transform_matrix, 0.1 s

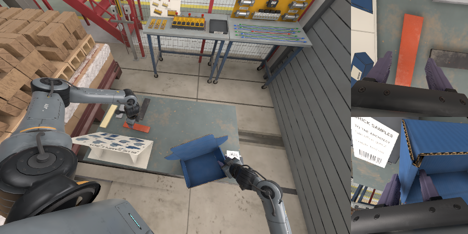R 479 -92 134, 30 37 -88, -94 27 -21, 40. L 300 524 89, -11 24 -97, 90 44 0, 68. Base. Head 41 62. Camera 208 43 892, 35 31 -88, 66 -75 0
right matrix: -0.158 -0.942 0.296 0.479 -0.891 0.265 0.369 -0.092 -0.426 -0.205 -0.881 0.134; gripper: 0.040
left matrix: -0.423 0.899 -0.112 0.300 0.868 0.438 0.236 0.524 0.261 0.003 -0.965 0.089; gripper: 0.068
base: 0.000 0.000 0.000
head: 0.720 1.081

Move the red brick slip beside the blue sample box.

right matrix: -0.054 -0.965 0.257 0.478 -0.911 0.153 0.383 -0.102 -0.409 -0.214 -0.887 0.135
left matrix: -0.423 0.899 -0.112 0.300 0.867 0.438 0.236 0.523 0.261 0.003 -0.965 0.089
